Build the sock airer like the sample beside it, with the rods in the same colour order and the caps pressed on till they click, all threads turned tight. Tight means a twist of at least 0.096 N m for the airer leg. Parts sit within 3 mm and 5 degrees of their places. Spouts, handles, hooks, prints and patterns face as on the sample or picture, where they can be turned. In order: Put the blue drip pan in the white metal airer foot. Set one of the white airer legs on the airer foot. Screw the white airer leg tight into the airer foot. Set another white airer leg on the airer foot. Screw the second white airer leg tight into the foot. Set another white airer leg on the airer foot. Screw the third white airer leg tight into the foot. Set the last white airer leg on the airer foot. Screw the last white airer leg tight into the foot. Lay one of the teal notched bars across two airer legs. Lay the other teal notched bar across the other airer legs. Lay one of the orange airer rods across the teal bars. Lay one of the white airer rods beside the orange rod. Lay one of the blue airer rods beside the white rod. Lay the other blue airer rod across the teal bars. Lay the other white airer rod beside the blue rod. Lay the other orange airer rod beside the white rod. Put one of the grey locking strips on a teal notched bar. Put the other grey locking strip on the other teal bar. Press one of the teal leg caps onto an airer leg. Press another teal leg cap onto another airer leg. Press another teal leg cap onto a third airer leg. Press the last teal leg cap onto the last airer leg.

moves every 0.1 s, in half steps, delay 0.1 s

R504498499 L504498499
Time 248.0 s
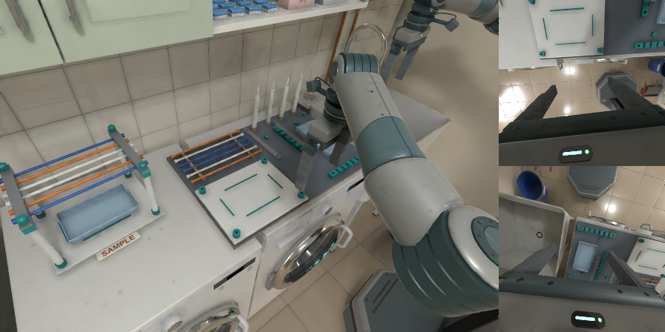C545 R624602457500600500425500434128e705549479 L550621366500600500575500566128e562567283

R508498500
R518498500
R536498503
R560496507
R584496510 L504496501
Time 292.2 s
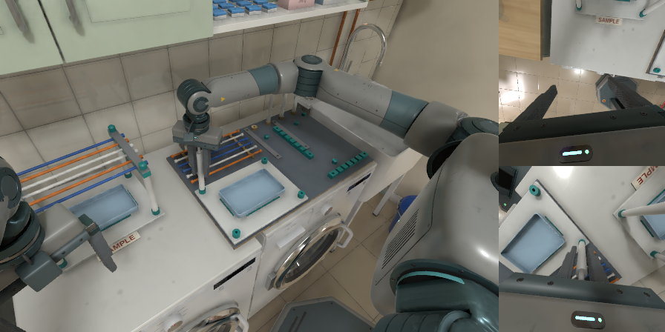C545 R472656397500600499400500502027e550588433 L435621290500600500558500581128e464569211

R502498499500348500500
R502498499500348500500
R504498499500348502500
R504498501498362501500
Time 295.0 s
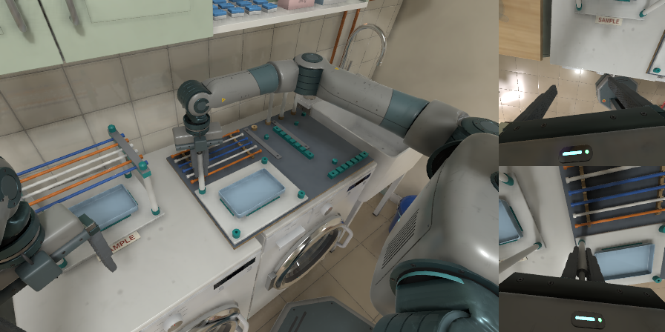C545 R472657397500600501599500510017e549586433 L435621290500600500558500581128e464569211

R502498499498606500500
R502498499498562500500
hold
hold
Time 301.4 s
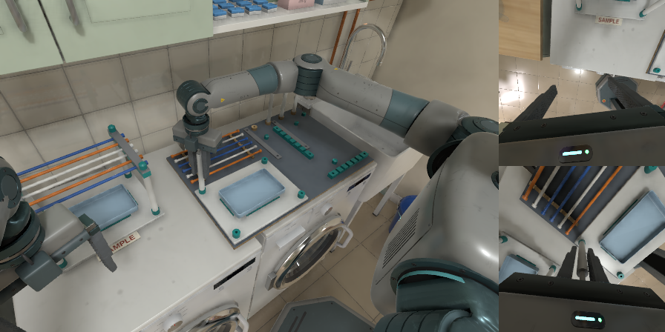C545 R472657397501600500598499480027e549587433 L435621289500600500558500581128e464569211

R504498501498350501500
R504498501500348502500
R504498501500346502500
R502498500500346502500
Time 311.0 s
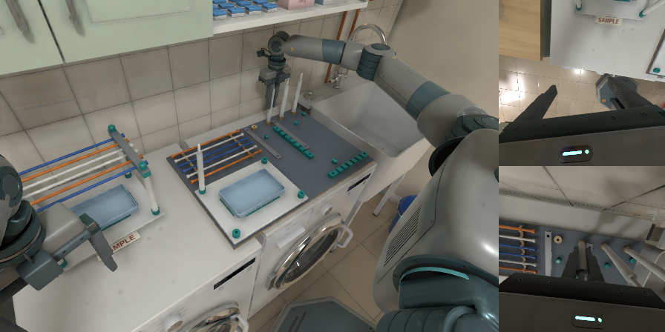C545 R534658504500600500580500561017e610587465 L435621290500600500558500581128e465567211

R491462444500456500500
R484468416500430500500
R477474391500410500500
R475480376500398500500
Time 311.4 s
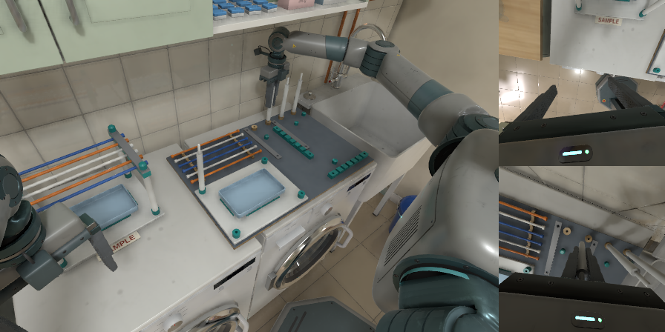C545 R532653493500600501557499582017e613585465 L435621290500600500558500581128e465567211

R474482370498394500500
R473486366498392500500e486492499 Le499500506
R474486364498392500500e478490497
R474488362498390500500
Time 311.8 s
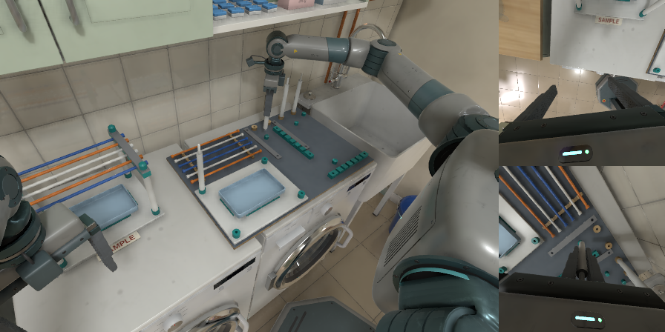C545 R527651473500600501502499600017e613583465 L435621290500600500558500581128e465567211

R474488362498390500500
R472488361498390500500
R472490361498390500500
R472490361498390500500
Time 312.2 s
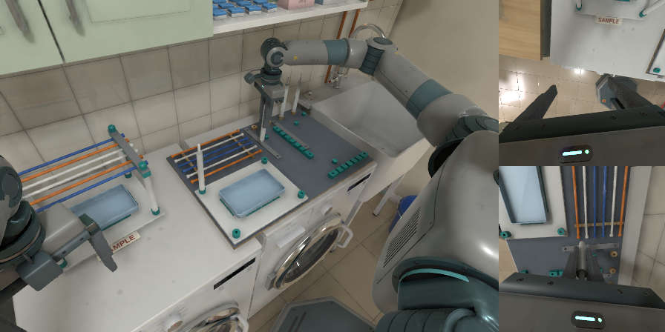C545 R522649451500600501445499584017e607583464 L435621290500600500558500581128e465567211

R472490361499390498500e430492483
R474490364499392498500
R474490364500392500500
R474492364498392500500
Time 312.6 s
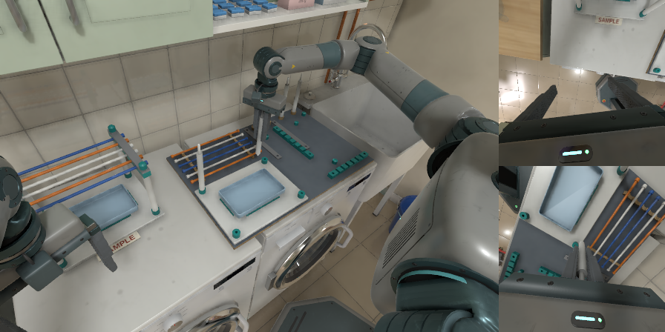C545 R518648429500600501407500538017e596581462 L435621290500600500558500581128e465568211

R474492362498390500500
R474494362498390500500
R474496364498390500500e403498458
R474498364498390500500e402500453
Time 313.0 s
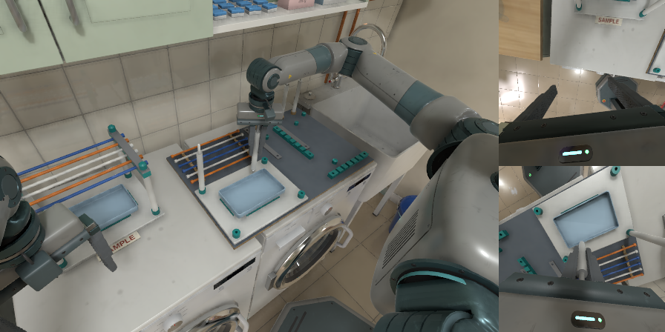C545 R513647408500600501402500478017e582581456 L435621290500600500558500581128e465568211

R474500364498390500500e400498446
R474502364500390500500
R473502366500392500500
R473504366500392500500
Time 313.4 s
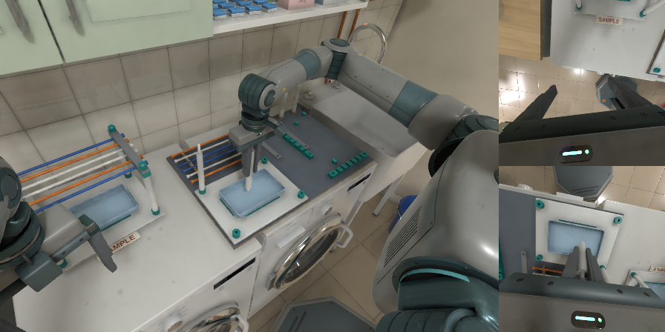C545 R508647386501600501432501427017e566581447 L435621289500600500558500581128e465567211

R475506368498392500500
R476510372498392500500
R479516384498400501500
R482520399498414501500
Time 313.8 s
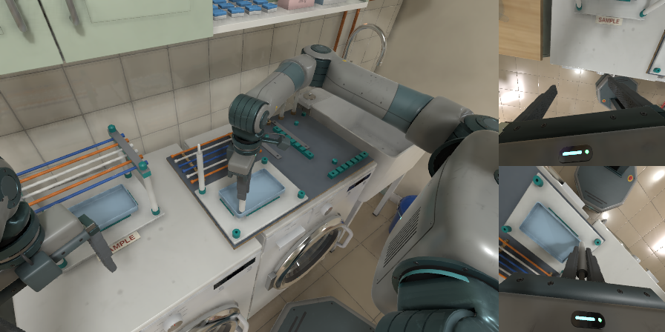C545 R504649366501600501484501401017e552583435 L435621289500600500558500581128e465567211

R489524429498440501500
R494524457500464500500
R498518481
R501510494
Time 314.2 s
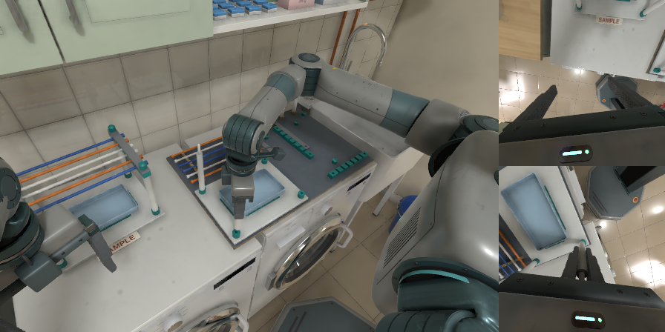C545 R502653357501600501511501401017e546586429 L435621290500600500558500581128e465566211

hold
hold
hold
hold
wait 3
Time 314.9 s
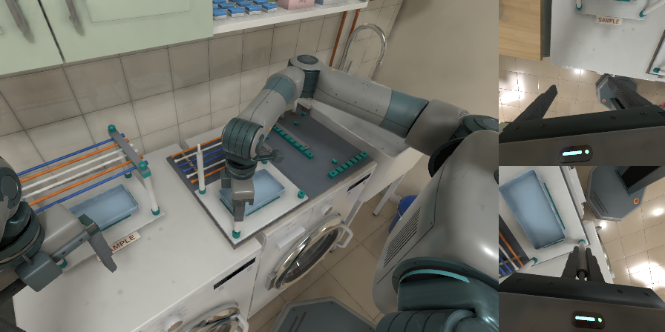C545 R502654356501600501511501401017e545586429 L435621290500600500558500581128e465566211

hold
R504498501500500502500
R506496501497500503500
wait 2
R504498501500500502500
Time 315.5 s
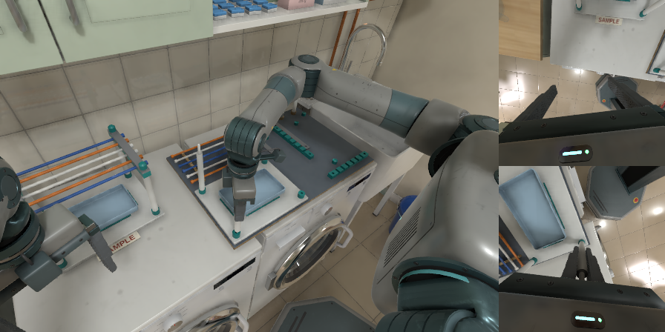C545 R502653356499600500511500401017e546586430 L435621290500600500558500581128e465566211

hold
hold
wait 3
R504498501
hold
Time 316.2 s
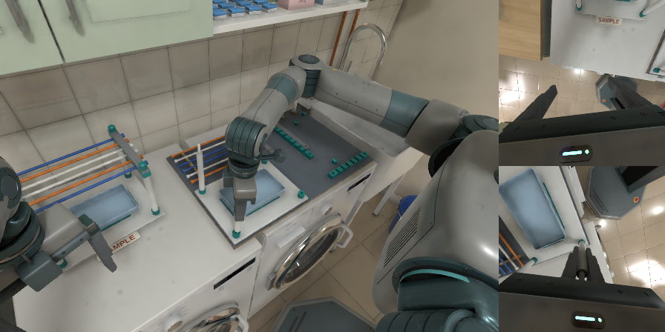C545 R503653357499600500511500401017e546586430 L435621290500600500558500581128e465566211

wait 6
R502498500
R500500502
R498504501
R498508500
R500512500
R502512500
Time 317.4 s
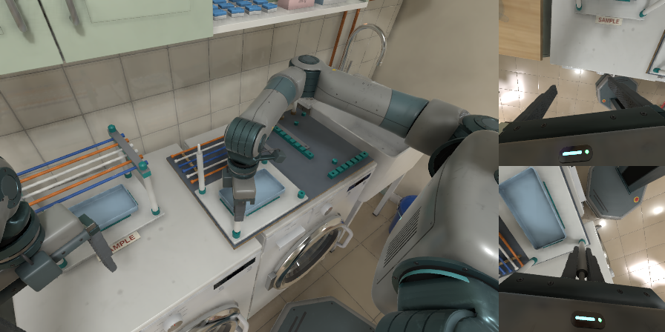C545 R502654357499600500511500401017e546587430 L435621290500600500558500581128e465566211

R502510500
hold
hold
hold
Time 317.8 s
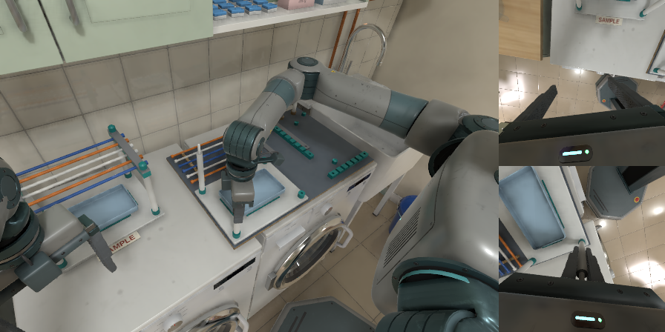C545 R502656356499600500511500401017e546588429 L435621289500600500558500581128e465566211

hold
hold
R503502503500544502500
R502502500500586502500
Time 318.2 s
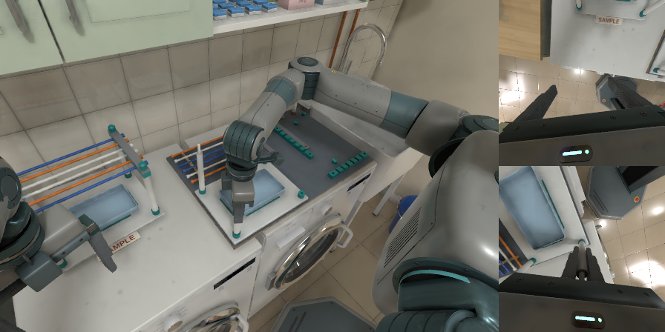C545 R502656356499600500507500400017e546588429 L435621289500600500558500581128e465566211

R502502500500622502500e500504500
R502502500498638501500 Le497506503
R500502500498644501500e500504500
R500502500498644501500
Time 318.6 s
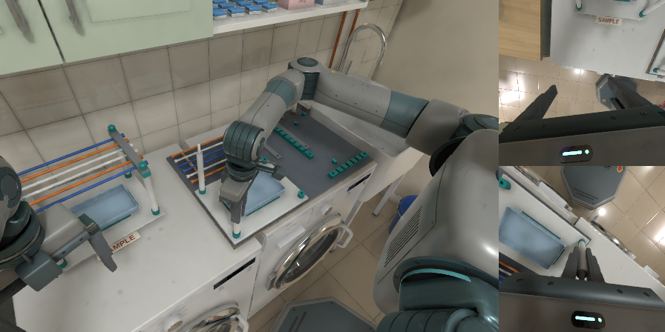C545 R502656356499600500442500418017e546588429 L435621290500600500558500581128e465567211

R500502500498644501500
R500502500498644501500
R500502500498644501500
R500502500498646501500
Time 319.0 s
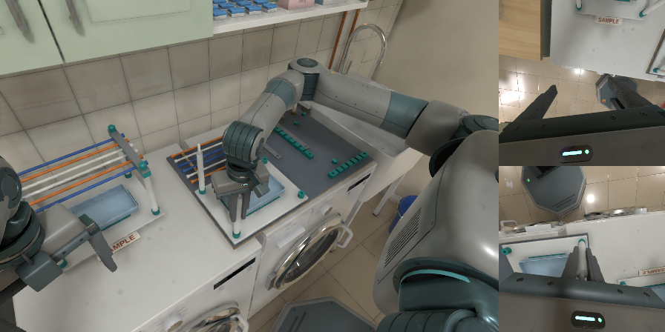C545 R502656356500600500402500483017e546589429 L435621290500600500558500581128e465567211

R500502500497646503500
R500502500497646503500
R500502500497644503500e503508503
R500502500497644503500
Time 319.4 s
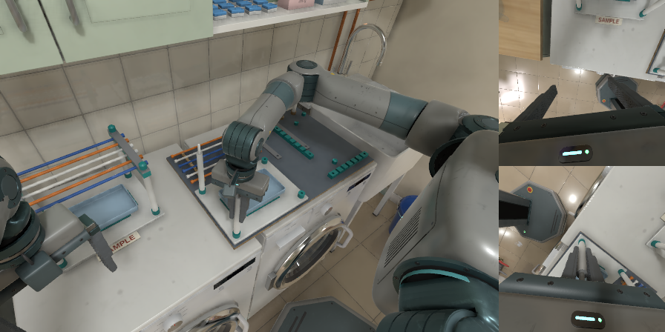C545 R502656356500600500418500558017e545590429 L435621290500600500558500581128e465567211

R500502500497644503500
R500502500497644503500
R500502500499646504500
R500502500499646504500e500508500
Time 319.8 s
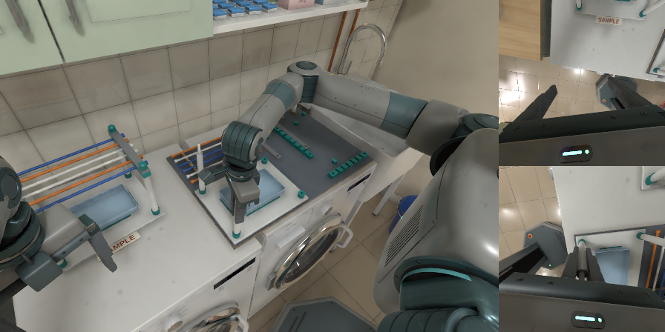C545 R502656356500600500482500598017e546591429 L435621290500600500558500581128e465566211

R500502500499646504500
R500502500499644504500
R500502500499644504500
R500502500499644504500
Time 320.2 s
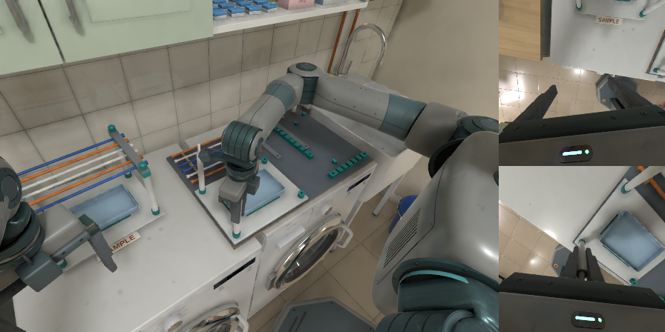C545 R502656356500600500557500582017e546592429 L435621290500600500558500581128e465567211

R500502500499646504500
R500502500500638502500
R500502500500602502500
hold
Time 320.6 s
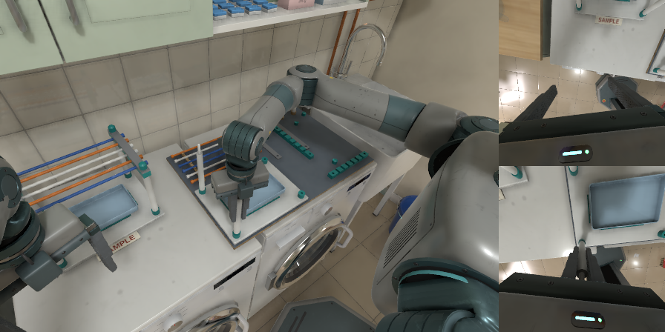C545 R502656356500600500597500523017e546593429 L435621290500600500558500581128e465567211

hold
hold
hold
hold
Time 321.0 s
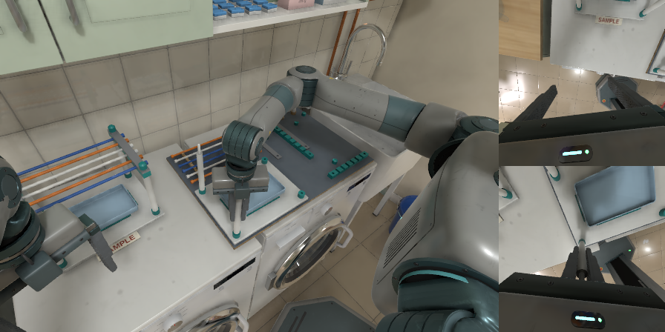C545 R502656356500600499599500512017e546594429 L435621290500600500558500581128e465567211

R502498500500500500500
hold
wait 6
R502498500500492502510
R502500500501454502500
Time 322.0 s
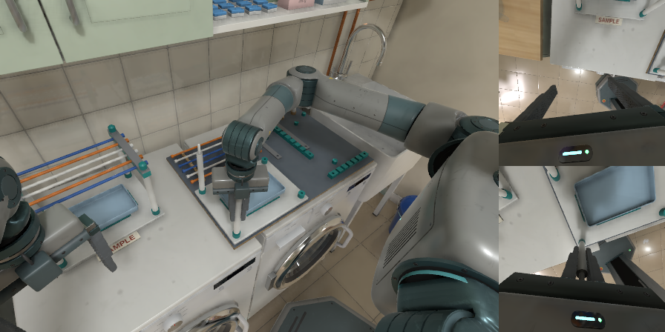C545 R501656356500600499599500513027e546594429 L435621290500600500558500581128e465567211

R502502500501410502500
R502502499501374502500
R502502499501356502500
R502500500502350500500
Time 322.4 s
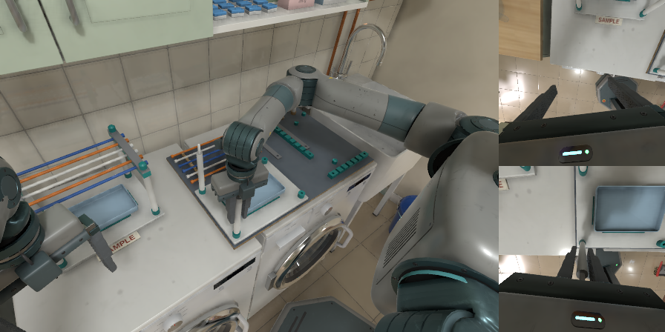C545 R501656356499600500577501564027e546593429 L435621290500600500558500581128e465567211

R502500500502348500500
R502498500502346500500
R504498499502346500500
R504498499502346500500
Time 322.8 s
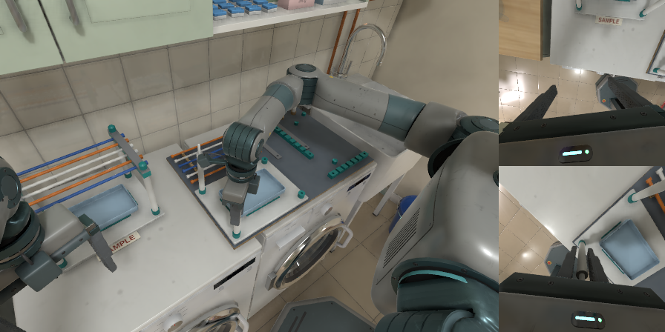C545 R501657356499600500504500600027e546592429 L435621290500600500558500581128e465567211

R504498501500348500500
R502498500500348500500
R502498500500348500500
R502498500502346500500
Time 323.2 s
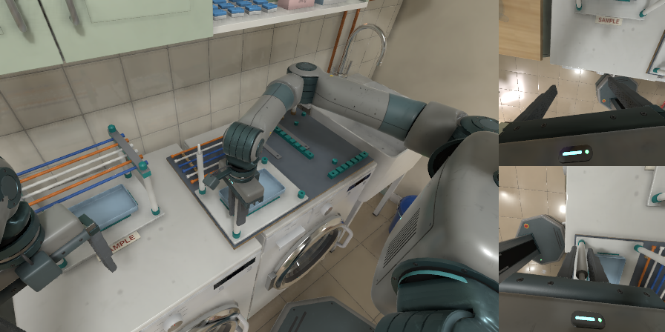C545 R501657356499600500429500571027e546591429 L435621290500600500558500581128e465567211

R504498501502346500500
R504498501502346500500
R504498501502346500500
R502498500502346500500
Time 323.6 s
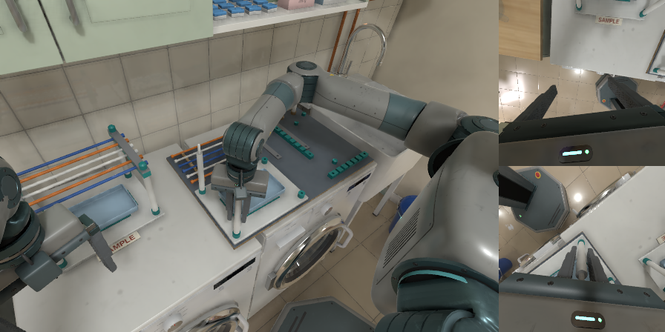C545 R501656356499600500400499494027e546590429 L435621290500600500558500581128e465567211

R502498500502348500500e501490502
R502498500502348500500 Le497502505
R502498500500348500500
R504500501502346500500
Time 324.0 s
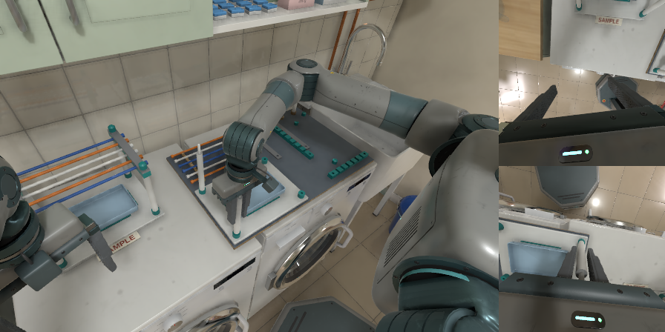C545 R501657356499600500437499422027e546589429 L435621290500600500558500581128e464567211

R502498500502346500500
R504498499502346500500
R504498499502362500500
R504498501500440500500
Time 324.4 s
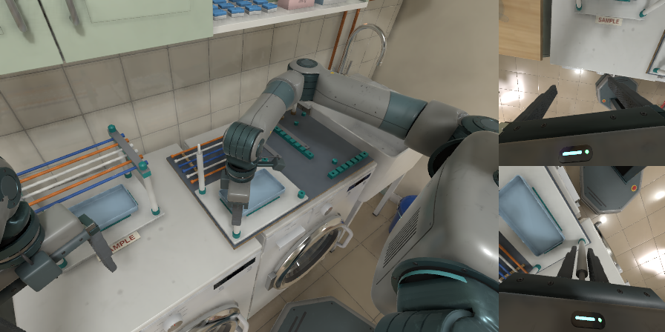C545 R501656356499600500514500401027e546589429 L435621290500600500558500581128e464568211

R502498500500530500487
R502498500498602500500e500502500
R502500500498636500500
R502500500498648500500
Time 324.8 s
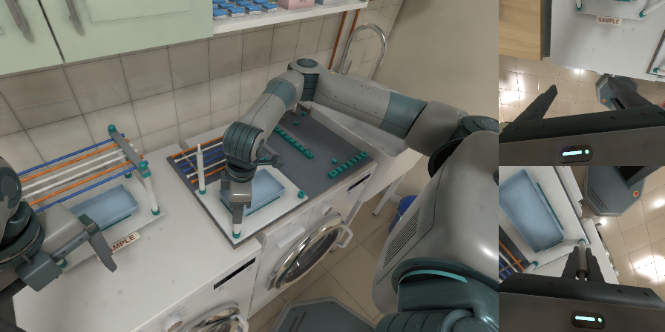C545 R501656356499600500484500401017e546589429 L435621290500600500558500581128e464567211

R502500499498652500495
R502500499498652501500
R502500499498652501500
R502500499496654501500e503506503
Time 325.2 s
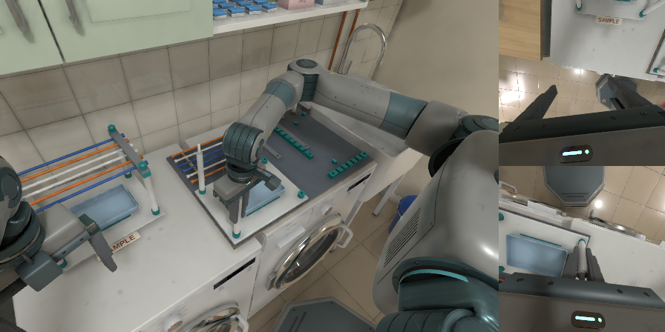C545 R501657357499600501417500445017e546589429 L435621290500600500558500581128e464567211

R502500499496654501500
R500500498495654503500
R501500496495652503500
R500500498497652503500
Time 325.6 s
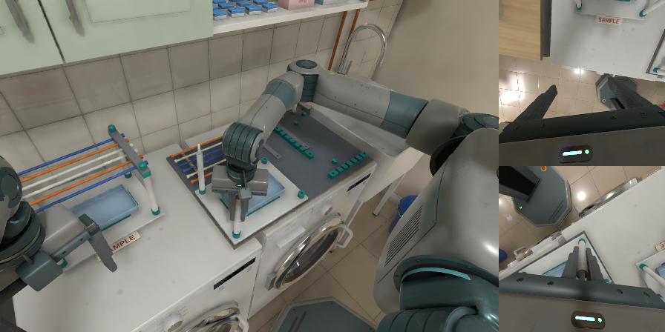C545 R502657357500600501403500525017e546590429 L435621290500600500558500581128e464567211

R499500498497654503500
R499500498497654503500e501506502
R499500498497654503500
R499500498497654505500
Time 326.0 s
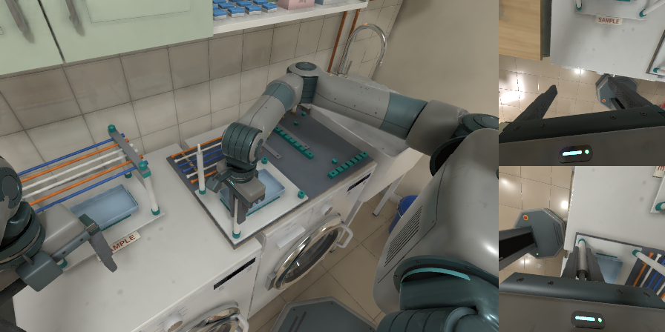C545 R502657356501600501453500588017e545591428 L435621290500600500558500581128e464568211

R498500500499654506500
R498500500499654506500
R498500500499654504500
R498500500499654504500
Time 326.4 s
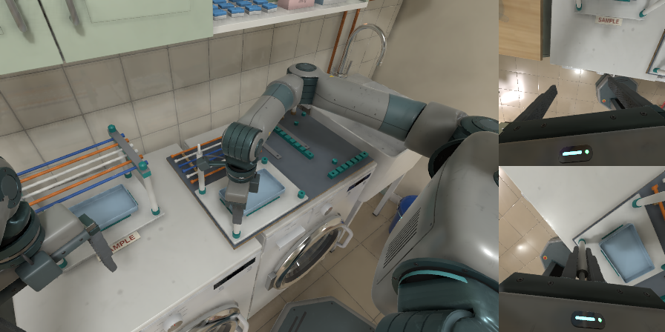C545 R502657356501600500534500594017e546592429 L435621290500600500558500581128e464568211

R498500501499654504500
R498500501499652504500
R498500501501646504500
R498500501501606502500
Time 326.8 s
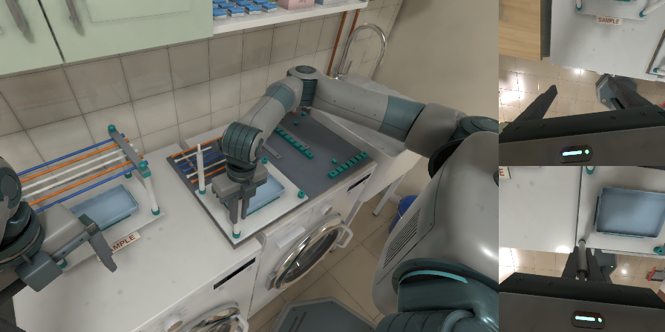C545 R502657356500600499592500538017e546594429 L435621290500600500558500581128e464568211

R500500502501562502500
hold
hold
hold
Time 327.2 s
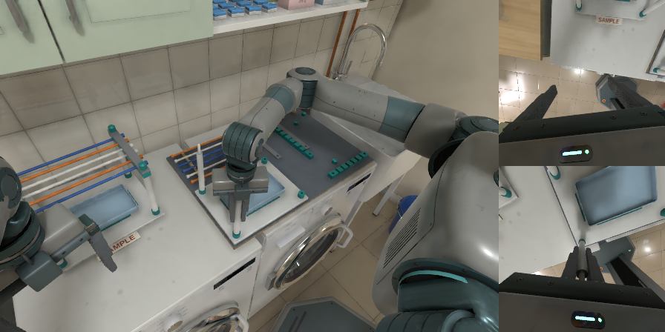C545 R502657356500600499599500512017e546595429 L435621290500600500558500581128e464568211

hold
R502498500500500500500
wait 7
R502498500500492502510
R501498502501454502500
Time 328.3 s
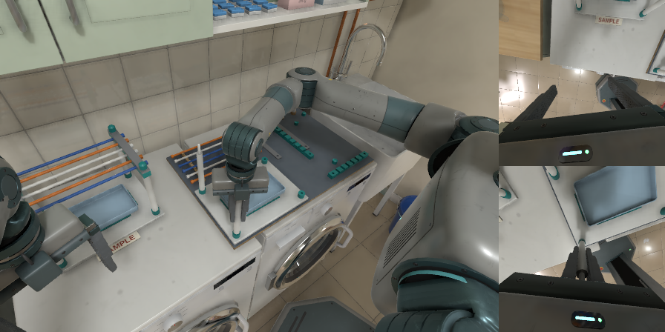C545 R502657356500600499599500512017e546595429 L435621290500600500558500581128e464568211

R500500502501408502500
R501500502501372502500
R502500500501356502500
R504498501501350502500
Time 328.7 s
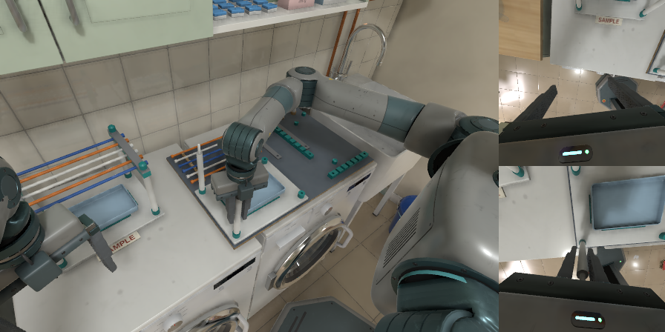C545 R501657356499600499583501556027e546594429 L435621290500600500558500581128e464568211

R504498501502348500500
R504498501502346500500
R502498500502346500500
R502498500502346500500
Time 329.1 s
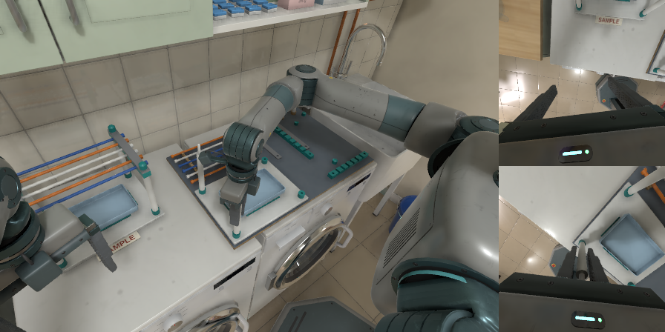C545 R501657356499600500515500599027e546593429 L435621290500600500558500581128e464568211

R502498500502348500500
R502498499502348500500
R504498499500348500500
R504498501500346500500
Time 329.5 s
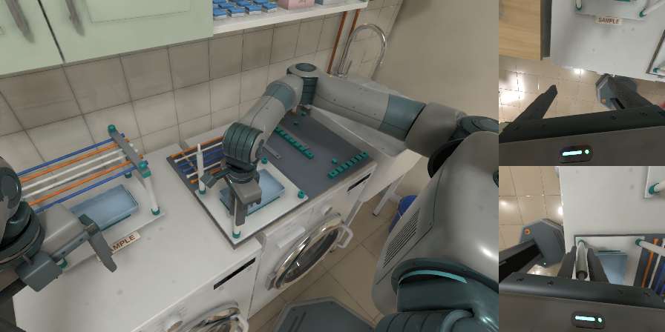C545 R501657356499600500437499578027e546591429 L435621290500600500558500581128e464568211

R504498501500346500500
R502498500502346500500
R502498500502346500500e497488497
R502498500502346500500
